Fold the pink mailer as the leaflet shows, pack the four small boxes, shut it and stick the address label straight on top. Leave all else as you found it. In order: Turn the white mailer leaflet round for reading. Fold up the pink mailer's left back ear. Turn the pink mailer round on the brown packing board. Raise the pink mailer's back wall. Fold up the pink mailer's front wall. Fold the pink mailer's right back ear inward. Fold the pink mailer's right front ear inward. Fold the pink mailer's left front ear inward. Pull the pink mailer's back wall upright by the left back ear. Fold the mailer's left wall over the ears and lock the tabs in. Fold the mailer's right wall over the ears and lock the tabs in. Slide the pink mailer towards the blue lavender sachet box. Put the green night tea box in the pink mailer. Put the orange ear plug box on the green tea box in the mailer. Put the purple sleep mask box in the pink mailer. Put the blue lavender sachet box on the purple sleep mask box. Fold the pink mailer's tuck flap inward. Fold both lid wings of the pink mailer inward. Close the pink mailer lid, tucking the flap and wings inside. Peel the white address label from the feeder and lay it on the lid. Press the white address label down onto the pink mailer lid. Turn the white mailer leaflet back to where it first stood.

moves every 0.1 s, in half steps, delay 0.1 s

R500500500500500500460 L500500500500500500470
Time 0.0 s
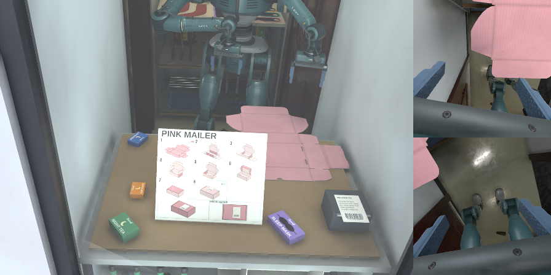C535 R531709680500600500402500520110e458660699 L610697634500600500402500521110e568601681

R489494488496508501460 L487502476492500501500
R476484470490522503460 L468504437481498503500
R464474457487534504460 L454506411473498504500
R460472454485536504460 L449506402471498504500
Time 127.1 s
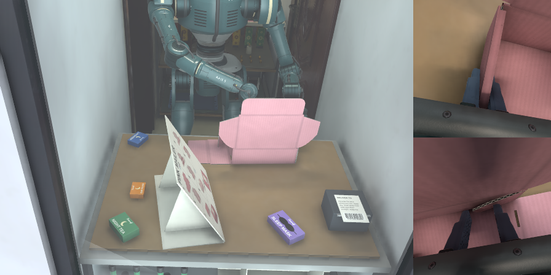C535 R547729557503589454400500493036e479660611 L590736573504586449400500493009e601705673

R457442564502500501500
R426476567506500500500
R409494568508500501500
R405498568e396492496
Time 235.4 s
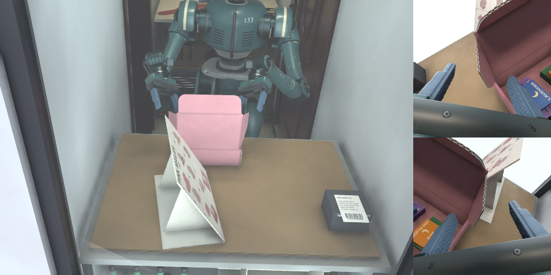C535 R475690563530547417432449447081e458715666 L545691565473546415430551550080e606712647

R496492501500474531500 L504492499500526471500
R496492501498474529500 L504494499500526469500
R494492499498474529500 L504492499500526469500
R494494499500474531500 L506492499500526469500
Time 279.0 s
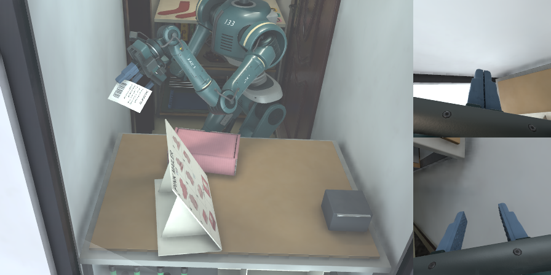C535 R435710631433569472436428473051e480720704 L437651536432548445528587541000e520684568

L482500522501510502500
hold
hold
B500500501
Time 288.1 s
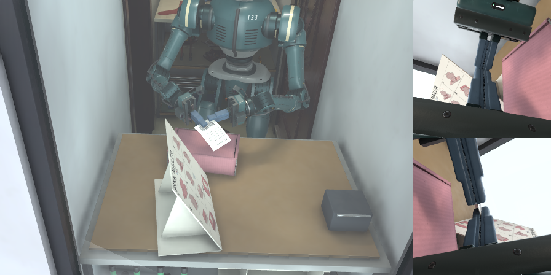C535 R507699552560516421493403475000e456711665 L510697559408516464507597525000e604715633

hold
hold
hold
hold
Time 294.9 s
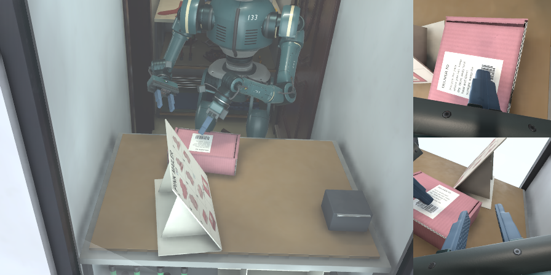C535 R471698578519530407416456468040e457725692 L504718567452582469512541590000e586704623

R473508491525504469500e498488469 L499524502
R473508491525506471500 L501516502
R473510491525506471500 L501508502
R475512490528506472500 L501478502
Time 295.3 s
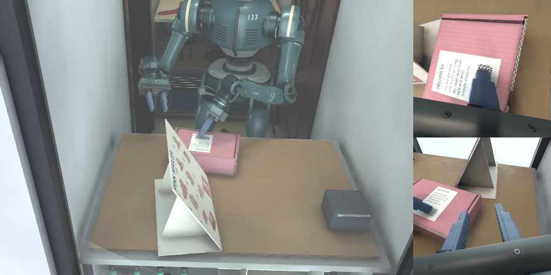C535 R465700576524541412408482466040e455722685 L504720567451581469512542590000e586705624

R475510490528508472500 L506450507
R477508490528510472500 L525450526
R480510493524510475500 L549476551
R486506495517506485500 L562494564e551540528
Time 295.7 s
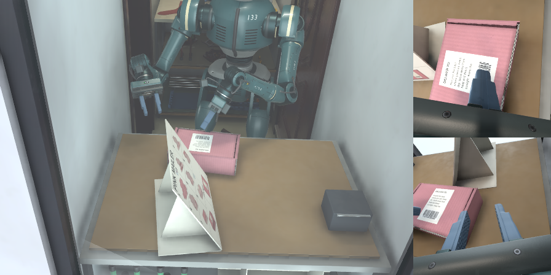C535 R459702574529553420405508470040e454718678 L507713571452582469512541590000e587704623

L563496568
L563496568
L563498568
L563498568
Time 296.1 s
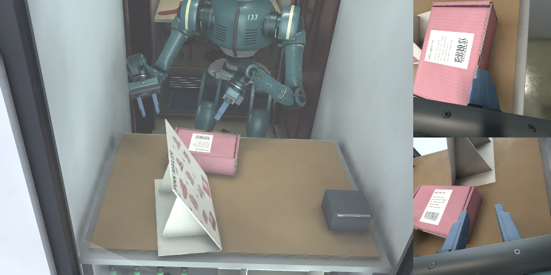C535 R458702574531555422405514472040e453716676 L520712585452582469512541590000e598711629

L558496563
L537498540
hold
L501502502
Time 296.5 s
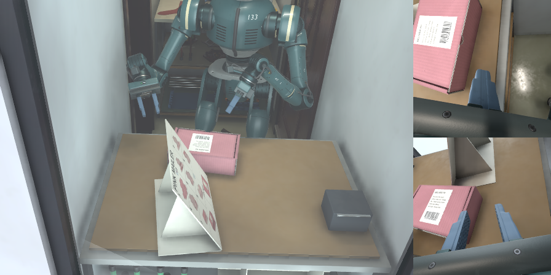C535 R458702574530555422405513472040e453716676 L529711596452582469512541590000e608715634

L500500500
hold
R500492500e504496499 L500492500e499494502
R500478500e504482499 L500478500e499482502
R500462500e502466499 L500462500e498466501
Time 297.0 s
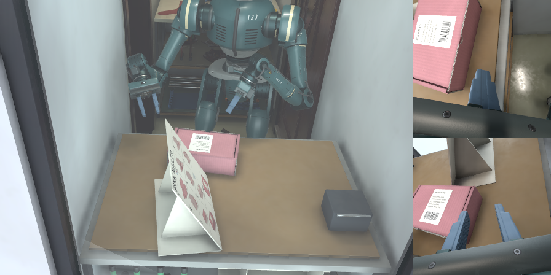C535 R458702574530555422405513472040e453716676 L529711596452582470513541590000e608715634

R500450500e499456498 L500450500e499456496
R500448500e497454497 L500448500e499452496
R500450500e498454499 L500452500e499454498
R500456500e500456500 L500456500e501458502
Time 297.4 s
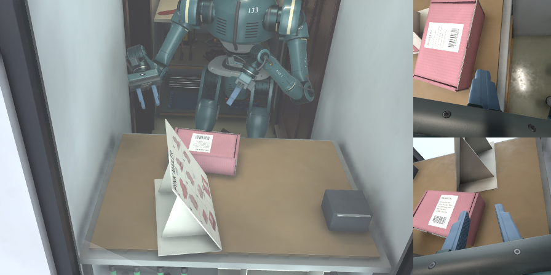C535 R458692574530555422405513472040e453708675 L529701596452582470513541590000e607707633

R500456500e500456500 L500456500e501456502
R500458500e501458502 L500458500e502456501
R500456500e501456502 L500458500e502456501
R500456500e501456502 L500456500e501456502
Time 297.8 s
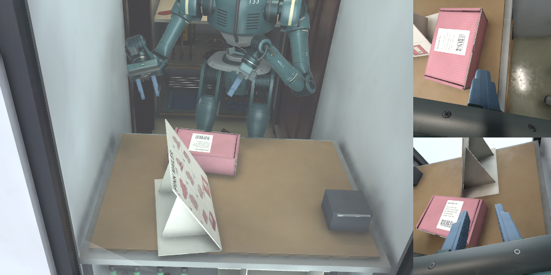C535 R458683574530555422405513472040e453698675 L529692596452582470513541590000e607697633

R500462500e501458504 L500462500e503458503
R500474500e503466505 L500474500e506466507
Re503484503 L500490500
hold
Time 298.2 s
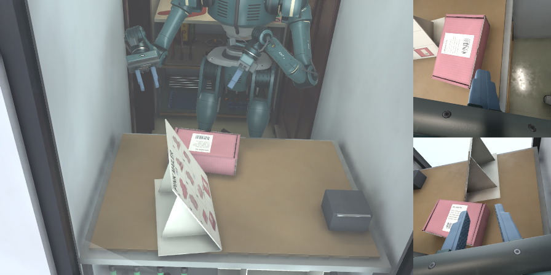C535 R458675574530555422405513472040e453690676 L529684596452582470513541590000e608689634

hold
hold
hold
B500500501
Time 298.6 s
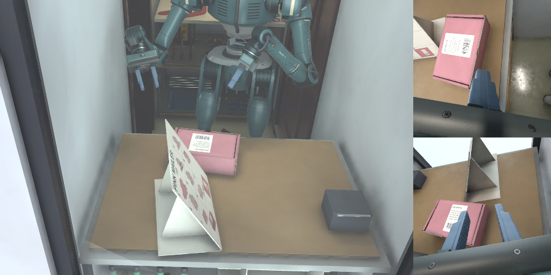C535 R458675574530555422405513472040e454689676 L529684596452582470513541590000e608688634

B502498508
B505494522
R500500498 B509489537
B512486551
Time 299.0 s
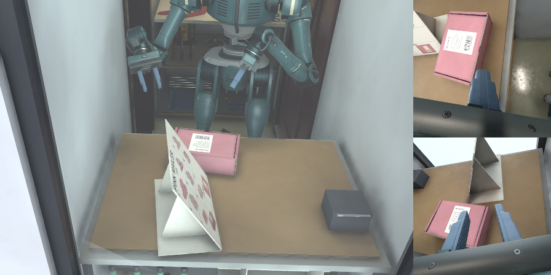C535 R462675570533555424406513468040e453689673 L532684594453582468509541591000e609688635

B515483562
B517482570
B519480575
B519480576
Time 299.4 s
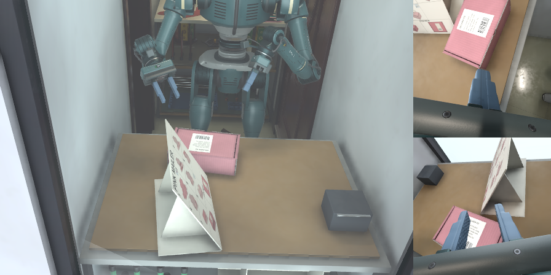C535 R481675552547555431413513452040e453689653 L545684589460582460492541591000e612688643

B518480574
B517482569
B515484562
B512487551
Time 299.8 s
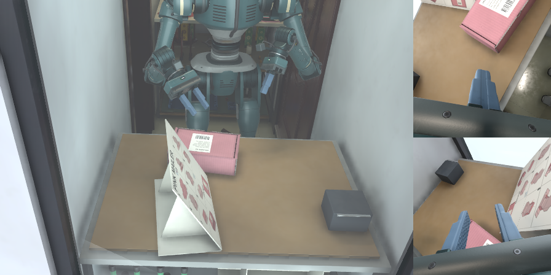C535 R506675536560555442425513435040e458689629 L561684586469582452473541587000e616688652

B509490538
B505494523
hold
hold
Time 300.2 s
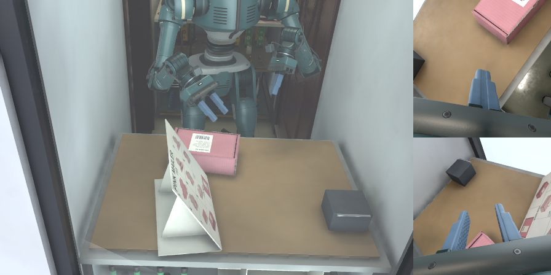C535 R519675530566555449432513428040e463689616 L569684585474582449465541584000e617688658

hold
hold
hold
R495482480513506497500
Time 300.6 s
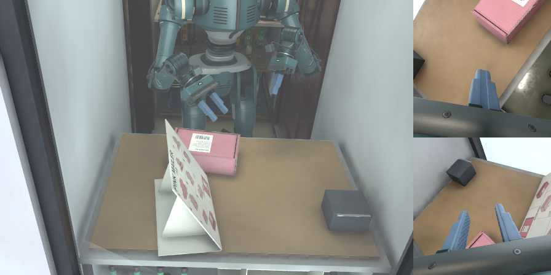C535 R518675531565555448432513428040e463689616 L568684585474582449465541584000e617688658

R491466460524512494500
R478460454531514494500
R462468464533514495500
R442466471532512497500
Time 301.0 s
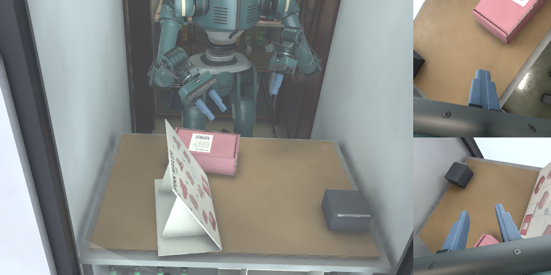C535 R515669523564562454428527437040e465682608 L569684585474582449465541584000e617688658

R427464471532512497500
R422464466530512496500
R424466462530514496500
R425478464530516496500
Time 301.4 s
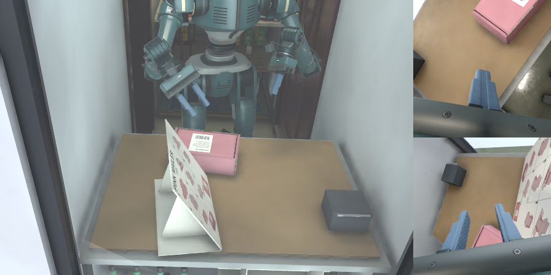C535 R501662517562569463424542451040e462670599 L568684585474582449465541584000e617688658

R428496469530518498500
R428522475530518502500
R428540484530518504500
R426556491527520506500
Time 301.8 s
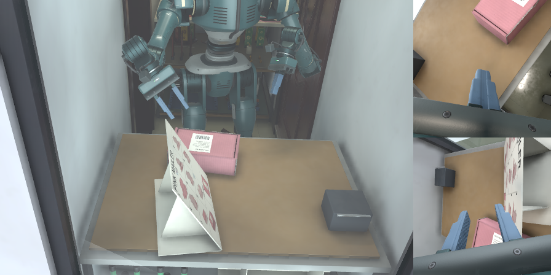C535 R485663511558576472419551471040e458656593 L568684586474582449465541584000e617688658

R431562495526518505500
R455544498516512502500
R484516499506504502500
hold
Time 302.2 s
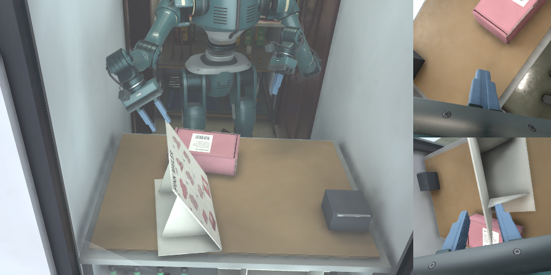C535 R474673510554581478416553488040e454652592 L568684585474582449465541584000e617688658

R502500501
hold
hold
R514522494500500500490
